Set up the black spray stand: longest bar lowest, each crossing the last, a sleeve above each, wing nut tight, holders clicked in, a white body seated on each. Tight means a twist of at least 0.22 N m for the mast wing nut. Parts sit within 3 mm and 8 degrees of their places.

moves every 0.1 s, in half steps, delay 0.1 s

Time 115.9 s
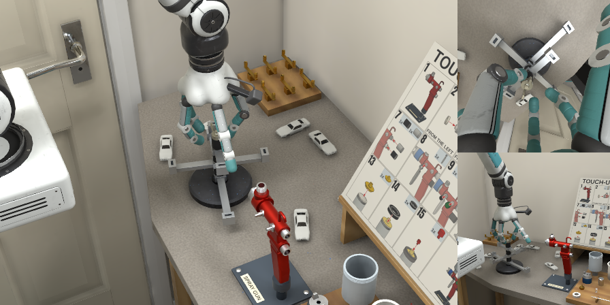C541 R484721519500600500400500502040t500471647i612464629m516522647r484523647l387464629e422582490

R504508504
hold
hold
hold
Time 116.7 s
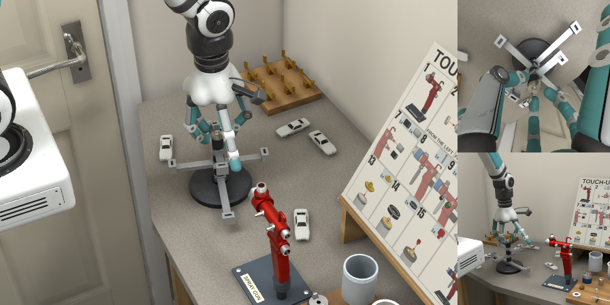C541 R485722520500600500400500502031t500476647i612464629m514519647r486519647l387464629e424583491

Rt500505500m497496500r503495500
Rt500505500m497496500r500499500
Rt500505500m497495500r500500499
Rt500505500m497495500
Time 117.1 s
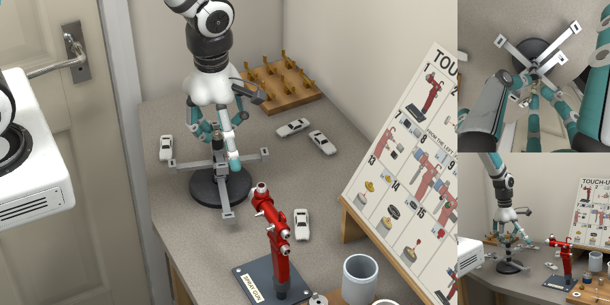C541 R484722520500600500400500502022t500482647i612464629m511515647r487518647l387464629e424583491

Rt500505500m497495500
Rt500503498m497497498r503496498
Rt500510494i496501504m494492494r507490495l503501503
R498500498t500516489i494502505m490486489r510485491l506502505
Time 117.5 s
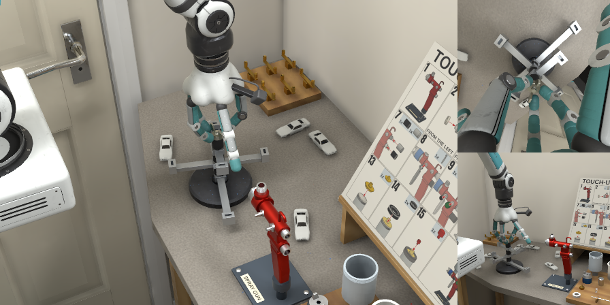C541 R484722520500600500400500502018t500485647i612464630m509513647r490516646l387464630e424583491

R498498498500518500500t500518488i494502505m489485488
R498498498500552500500t500518488i494502505m490485489r504490495l506502505
R498498500500576500500t500518489i494502505r504491496l506502505
R498498500500584500500i494502505l506502505
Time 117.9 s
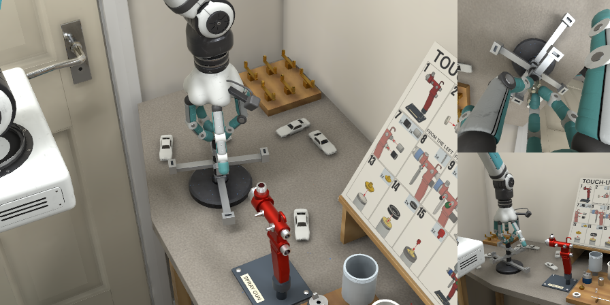C541 R485722520500600500406500535013t500486646i605466636m509512646r492513644l395466636e424583491

R498498498502586500500i494502504m490485489l506502504
R498498498502586500500r504491495l506501504
R500498500500586500500
R500498500500584500500i496501502m491484489l505501503
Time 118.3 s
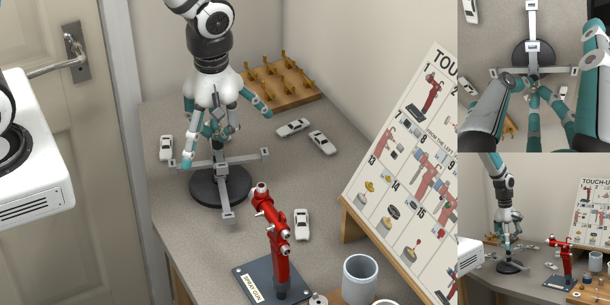C541 R484722520500600500447500584013t500486646i598468641m509512646r492513645l402468641e424583491

R498498500500584500500i495501503r503491495l503501502
R498498498500584500500
R500498498500584500500i496501502r503492496l501501501
R500498498500584500500
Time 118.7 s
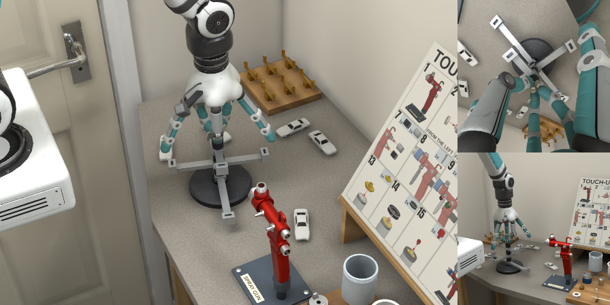C541 R484722520500600500507500600013t500485646i593469643m509511646r492513645l404469643e424583491

R498498498502584500500t501516490m492486491r501493497l500500499
R498498498502584500500t501516490i498501501r500493498l499499499
R500498498500566500500t501517489i498501501m491486490r500492497l500500499
R500498498500532500500t501517489l503501501
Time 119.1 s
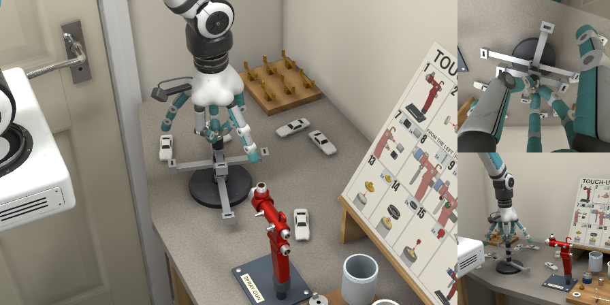C541 R485722520500600500561500579014t500485646i591470645m510511646r493514645l405469642e424583491

Rt501519488m489485489r500490496
R498498498t501519488i499501500l505502502
Rt501519488r499490496
R498498498500512500500t501518488
R498500498500534500500t501518488
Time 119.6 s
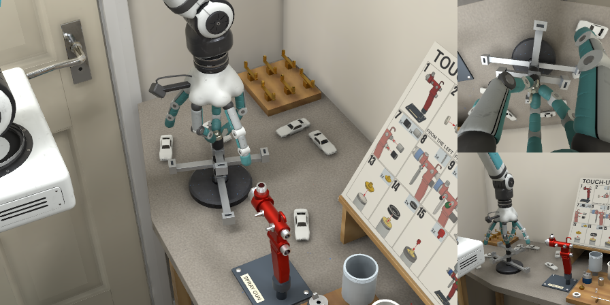C541 R484722520501600500564500577014t500486646i589471645m510511646r493514645l410471644e424583491

R498502498500548500500t502519488
R500502498500554502500t502518488m489484488r498489496
R500504498502554502500t502518488
R500504498502554500500t502518488r497488496
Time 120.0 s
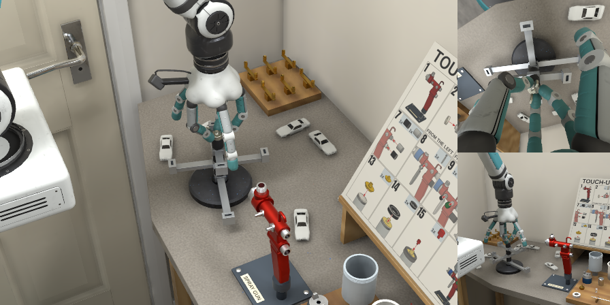C541 R484723520500600500584500554014t500486646i589471645m511510646r494515645l411471645e424583491

R500502496500552500500t502519488m489486490r495488497
R500502494500552500500t502518489m490488491
R498502494500554500500t502519488
R498502494500554500500t502519488m490488490r494487496
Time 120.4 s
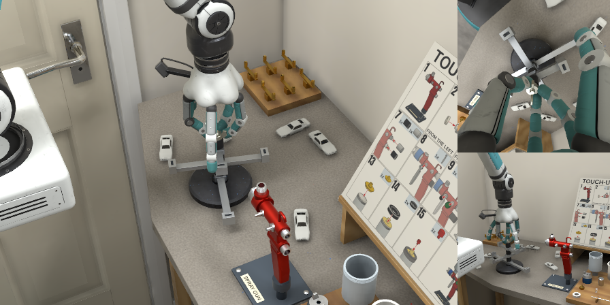C541 R485723520500600500599499513013t500486646i589471645m510509645r495515645l411471645e424583491

R498502494500542500500t503519488r493486496
Rt503519488r492486497
R498502494500506502500t503519488
Rt503519488m489488490r491485497
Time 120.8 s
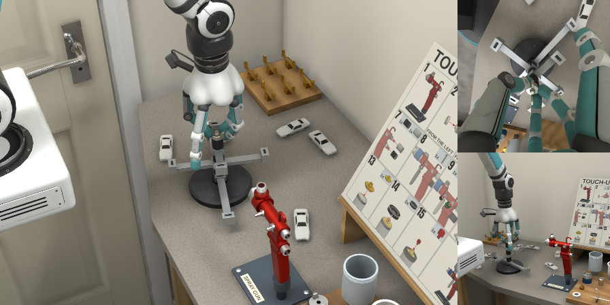C541 R485723520501600500599499490013t500486646i589471645m510509645r495515645l411471645e424583491

Rt503519488r490485496
R498502494500508500500t503519488
R498502494500520500500t503519487r490485496
R498502494500528500500t503519487
